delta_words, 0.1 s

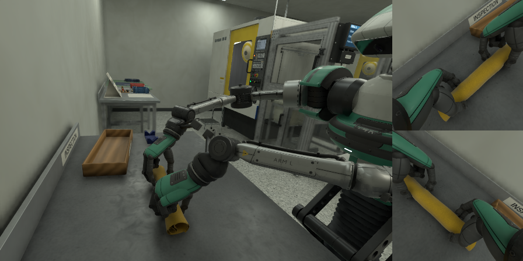R -89 335 537, 10 98 -15, -82 0 -57, 33, tips 16 17 125, 24 68 126, 7 62 127, -10 40 66, -21 39 59. L -38 336 403, -2 98 19, 100 0 10, 30, tips 18 -19 125, 24 -67 126, 8 -62 126, -10 -40 60, -21 -40 55. Base. Camera 1233, 2 30 95, 100 -8 0

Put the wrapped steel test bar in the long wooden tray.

R right 2 up 10 away 1 tipaway 0 close 16t502534490i498485495m499484492r500500497l501500497 L up 13 away 1 tipaway 0 close 15t501463487i497520494m498520491r500499497l500500499 B500500500
